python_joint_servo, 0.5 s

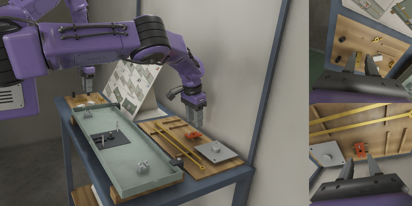R joints 99 11 52 57 93 66 -157, 666 -113 85, 20 0 -98, 0 100 0, 42. L joints 130 6 -32 109 51 -36 136, 405 456 70, 0 0 -100, 18 -98 0, 29. Torso joints 823. Base. Camera 92 -778 483, 47 80 -36, 87 -49 5
right.servo_j([1.722, 0.186, 0.904, 0.990, 1.616, 1.160, -2.744])
right.gripper.move(0.042)
left.servo_j([2.275, 0.111, -0.559, 1.907, 0.892, -0.632, 2.368])
left.gripper.move(0.029)
torso.move(0.823)
base.move(0.000, 0.000, 0.000)

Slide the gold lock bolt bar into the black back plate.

right.servo_j([1.721, 0.184, 0.903, 0.988, 1.615, 1.159, -2.742])
left.servo_j([2.222, 0.154, -0.527, 1.887, 0.900, -0.561, 2.317])
